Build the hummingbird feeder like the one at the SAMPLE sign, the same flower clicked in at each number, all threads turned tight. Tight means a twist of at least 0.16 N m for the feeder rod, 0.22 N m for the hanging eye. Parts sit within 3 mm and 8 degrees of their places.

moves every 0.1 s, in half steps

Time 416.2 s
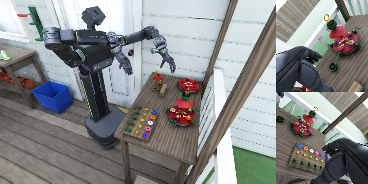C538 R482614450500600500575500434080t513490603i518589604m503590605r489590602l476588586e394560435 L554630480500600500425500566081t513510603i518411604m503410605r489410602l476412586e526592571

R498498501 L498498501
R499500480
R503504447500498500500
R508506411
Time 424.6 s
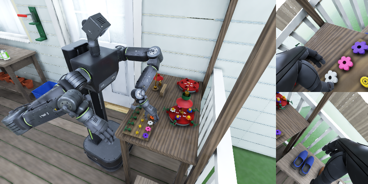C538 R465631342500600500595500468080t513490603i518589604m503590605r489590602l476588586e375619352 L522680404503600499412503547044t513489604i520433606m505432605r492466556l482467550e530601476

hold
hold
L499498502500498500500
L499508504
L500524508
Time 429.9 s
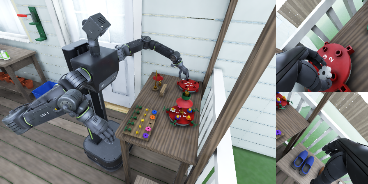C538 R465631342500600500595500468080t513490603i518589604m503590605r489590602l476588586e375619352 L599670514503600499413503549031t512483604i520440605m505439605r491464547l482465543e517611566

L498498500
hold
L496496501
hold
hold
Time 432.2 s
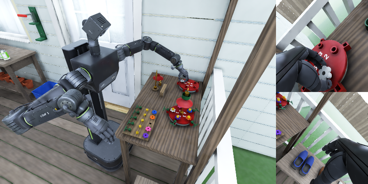C538 R465631342500600500595500468080t513490603i518589604m503590605r489590602l476588586e375619352 L599676513500600499413501549032t512484604i520440605m505439605r491464547l482465543e519612564

Lt500501500i500498500m500498500
Lt500502500i500497500m500497500
Lt500503500i500497500m500497500
Lt500504500i500495500m500495500r500500502l500501501
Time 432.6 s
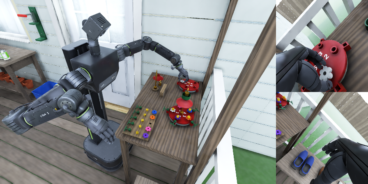C538 R465631342500600500595500468080t513490603i518589604m503590605r489590602l476588586e375619352 L599676513500600499413501549038t512486604i520437605m505436605r491464547l482465543e519612564

Lr500501503l500502504
Lt501502500i500497500r501503504l500501503
Lr500501505
Ll500500501
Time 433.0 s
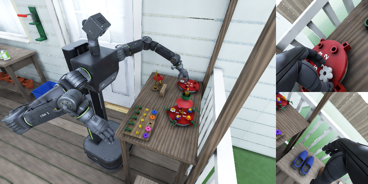C538 R465631342500600500595500468080t513490603i518589604m503590605r489590602l476588586e375619352 L599676513500600499413501549044t512489604i520432605m505432605r492466552l482466546e519612564

Lr500499503l500500501
Lr500500502l500500501
Ll501500501
L498490500500500498500l501500501
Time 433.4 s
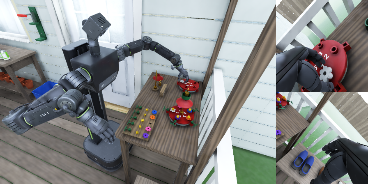C538 R465631342500600500595500468080t513490603i518589604m503590605r489590602l476588586e375619352 L599676513500600499413501549045t512489604i520432605m505432605r492466555l482467548e519612564

L500474502499500496500l500500501
L500470502499500494500l500500501
L499480502l500500501
Ll500500501
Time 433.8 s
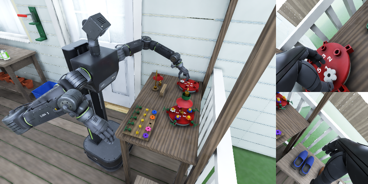C538 R465631342500600500595500468080t513490603i518589604m503590605r489590602l476588586e375619352 L600672513503600498413503549045t512489604i520432605m505432605r492466555l482467549e518612566

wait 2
Lt500494500i500506500m500505500l501501501
L498498500t500489500i500511500m500511500
Lt500488500i500512500m500512500
Lt500490500i500510500m500511500
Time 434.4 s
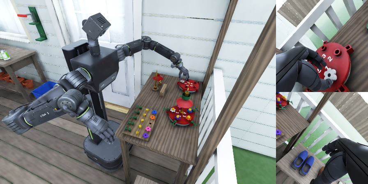C538 R465631342500600500595500468080t513490603i518589604m503590605r489590602l476588586e375619352 L600672513503600498413503549026t513480604i520442605m505441605r492466555l482467550e518612566

Lt501493499i499504499m500503499
Lt500501500i500501500m500501500
Lt500499500m500501500
Lt501489497i499506499m500507498r500500499l500500499
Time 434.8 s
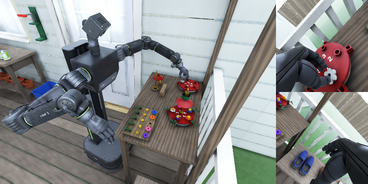C538 R465631342500600500595500468080t513490603i518589604m503590605r489590602l476588586e375619352 L600672513503600498413503549018t513476604i520446605m505446605r492466555l482467550e518612566

Lt500500501i500501500m500502500r500500501l500499500
Lt500497499i500502499m500502499r500500501
Lt501487495i499507498m500506498r500500498l500500499
Lt500502501i500499501m500499501r500501500l500501500
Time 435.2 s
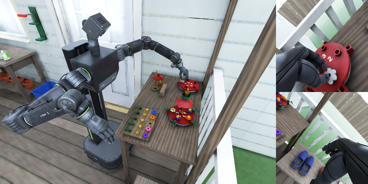C538 R465631342500600500595500468080t513490603i518589604m503590605r489590602l476588586e375619352 L600672513503600498413503549004t513468602i519451604m505451603r492466555l482467550e518612566

Lr500500501
Lt499509503r500500501l500500501
L498502500
L498506500
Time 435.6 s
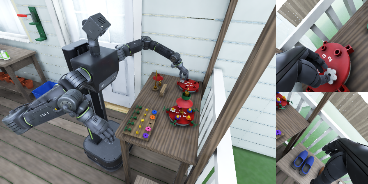C538 R465631342500600500595500468080t513490603i518589604m503590605r489590602l476588586e375619352 L600673513503600498413503549012t513473605i520448606m505448605r492466556l482467550e518612566

L498512500
L498516500
L498518500
L498518500
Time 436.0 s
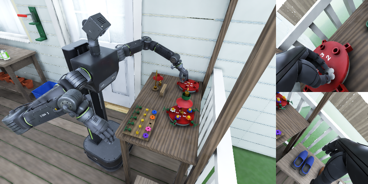C538 R465631342500600500595500468080t513490603i518589604m503590605r489590602l476588586e375619352 L600675513503600498413503549013t513474605i520448606m505448605r492466556l482467550e518612565

L498518500
L499526502
L499528502
hold
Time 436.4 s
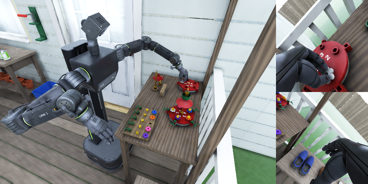C538 R464631342500600500595500468080t513490603i518589604m503590605r489590602l476588586e375619352 L599675513504600498413504549013t512473604i520448606m505448605r492466556l482467550e519612565

hold
hold
L501512504t501506501i501496499m500495500
L501498504500500502500t501514501i501489499m501488500
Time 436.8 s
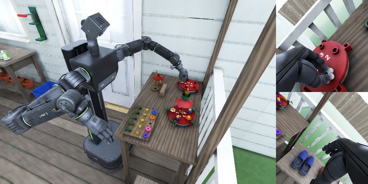C538 R464631342500600500595500468080t513490603i518589604m503590605r489590602l476588586e375619352 L599676513503600498413504549012t512472604i520447605m505447605r492466556l482467550e519612565

L501494504t501522501i501483499m501483500
L499492502t500523500i500489500m500487500
L496492501t500512500i499496501m500496500
Lt499499500i499501501m500502500
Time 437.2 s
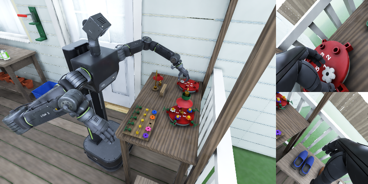C538 R465631342499600500595501468080t513490603i518589604m503590605r489590602l476588586e375619352 L600675513502600498413503549049t513493604i520432605m506431605r492466556l482467550e518612565

Lt499495500m500503500
L500500500t500495500
L500506500t500497500
L498512500
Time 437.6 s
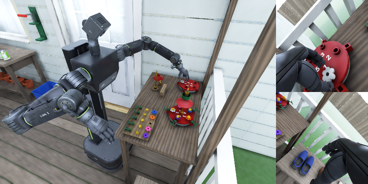C538 R465631342500600500595500468080t513490603i518589604m503590605r489590602l476588586e375619352 L600675513502600498413503549042t513488604i520434605m506434605r492466556l482467550e518612565

L496516501
L496516501
L498510500
hold
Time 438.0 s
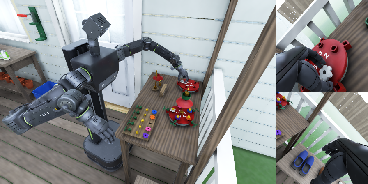C538 R465631342500600500595500468080t513490603i518589604m503590605r489590602l476588586e375619352 L600678513502600498413503549041t513488604i520434605m506434605r492466556l482467550e519613565

hold
hold
Lt500495500i500505500m500505500
L498500500t500490500
Lt500496500i500505500m500505500
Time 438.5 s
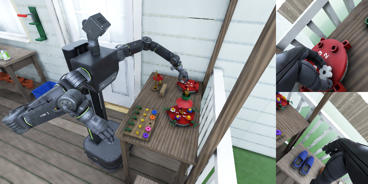C538 R465631342500600500595500468080t513490603i518589604m503590605r489590602l476588586e375619352 L600678513502600498413503549033t513483605i520438606m506438605r492466556l482467550e519613565

Lt500501500i500506500m500505500
Lt500499500i500501500m500501500
Lt500492499i500502499m500502499r500500499l500500499
L498498500r500500497l501500498
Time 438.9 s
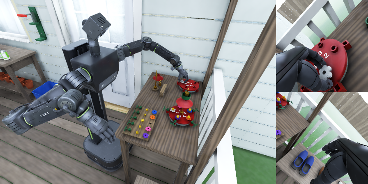C538 R465631342500600500595500468080t513490603i518589604m503590605r489590602l476588586e375619352 L600678513502600498413503549032t512483605i520439605m506439605r492466555l482467550e519613565

L498494500t501491498i500503499
L498492500t501493499m500503500r500500497l501500498
Li499504500l500500498
Lr500500498l500500498
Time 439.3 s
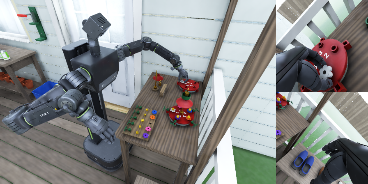C538 R465631342499600500595501468080t513490603i518589604m503590605r489590602l476588586e375619352 L600678513502600498413503549032t513483605i520439606m506439606r492467552l482467547e519613565

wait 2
Lt500496499i500502499m500501499
Lt500500499i501500500m500501500r500500501
Lt500501500i500499500m500499500
Lt500502500i500498500m500498500
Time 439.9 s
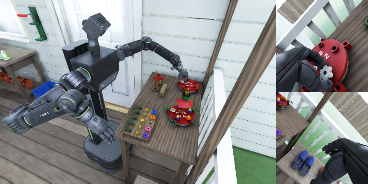C538 R465631342500600500595500468080t513490603i518589604m503590605r489590602l476588586e375619352 L600677513503600498413503549034t513485604i520438606m506438606r492467552l482467546e518613565

Lt500502500i499497500m500497500
L498498500t500503500i500497500m500497500
Lt500502500m500497500r500500501l500500501
Lt500501500r500500502l500500502
